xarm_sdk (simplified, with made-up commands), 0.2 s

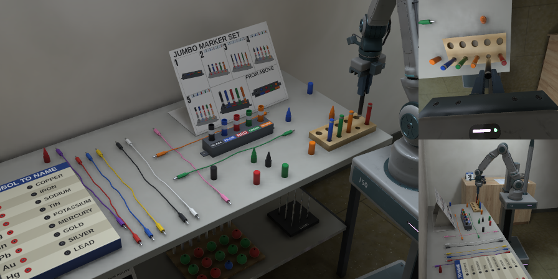R -75 -388 170, 0 0 -100, -99 -13 0, 13. Base. Camera 1008 775 1055, -34 -74 -58, -90 43 -2
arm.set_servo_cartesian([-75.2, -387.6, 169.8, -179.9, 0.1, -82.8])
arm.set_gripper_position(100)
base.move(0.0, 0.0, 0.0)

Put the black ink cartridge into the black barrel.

arm.set_servo_cartesian([-53.2, -394.1, 215.7, -179.8, 0.4, -82.8])
arm.set_gripper_position(1)
base.move(-0.1, 0.0, 0.0)
